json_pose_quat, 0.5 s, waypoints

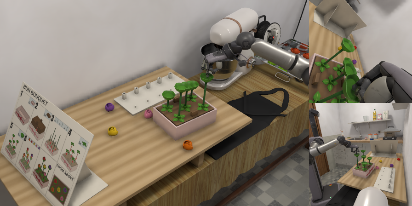R 439 -487 350, 19 0 -98, 98 2 19, 0, tips 18 37 68, 15 39 104, 5 36 62, -9 34 56. Base. Camera 564 830 1167, 5 -80 -59, -100 -8 2
{"arm": {"position": [0.439, -0.487, 0.350], "rotation": [0.067, 0.696, 0.711, 0.067], "gripper": 0.000, "thumb": [0.018, 0.037, 0.068], "index": [0.015, 0.039, 0.104], "middle": [0.005, 0.036, 0.062], "ring": [-0.009, 0.034, 0.056]}, "base": [0.000, 0.000, 0.000]}

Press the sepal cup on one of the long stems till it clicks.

{"arm": {"position": [0.438, -0.487, 0.331], "rotation": [0.066, 0.696, 0.711, 0.071], "index": [0.015, 0.040, 0.105]}}
